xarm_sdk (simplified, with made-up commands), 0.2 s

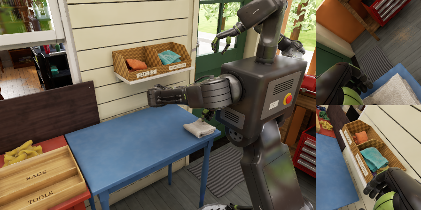R 446 -237 1228, 13 16 -98, 69 70 21, 28, tips 15 25 124, 21 68 125, 4 68 125, -12 68 121, -27 70 109. L 365 -99 857, 7 16 -98, -1 99 16, 30, tips 15 -24 124, 21 -69 125, 4 -70 125, -13 -70 122, -28 -72 109. Base. Camera -411 733 1536, 75 -48 -46, -54 -84 -2
right.set_servo_cartesian([445.9, -236.9, 1228.2, 168.0, -1.0, 135.5])
right.set_gripper_position(245)
right.move_thumb(15.5, 25.3, 124.4)
right.move_index(20.8, 67.7, 125.1)
right.move_middle(4.0, 68.4, 125.2)
right.move_ring(-12.4, 68.1, 121.2)
right.move_little(-27.2, 70.0, 108.8)
left.set_servo_cartesian([365.2, -99.4, 856.7, 170.8, 4.0, 179.8])
left.set_gripper_position(269)
left.move_thumb(14.8, -24.3, 124.1)
left.move_index(21.1, -69.5, 125.3)
left.move_middle(4.1, -70.0, 125.0)
left.move_ring(-12.6, -70.1, 121.7)
left.move_little(-27.6, -72.3, 109.2)
base.move(0.0, 0.0, 0.0)

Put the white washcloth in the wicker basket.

right.set_servo_cartesian([446.0, -236.9, 1228.2, 168.0, -1.0, 135.5])
right.set_gripper_position(249)
right.move_thumb(15.3, 25.5, 124.4)
right.move_middle(3.6, 69.0, 124.9)
right.move_little(-27.2, 70.1, 108.8)
left.set_servo_cartesian([364.4, -99.0, 841.6, 170.6, 3.9, 179.8])
left.set_gripper_position(271)
left.move_thumb(15.0, -24.8, 124.0)
left.move_index(20.8, -68.7, 125.2)
left.move_middle(4.1, -70.1, 124.9)
left.move_ring(-12.6, -69.9, 121.7)
left.move_little(-27.7, -72.8, 109.2)
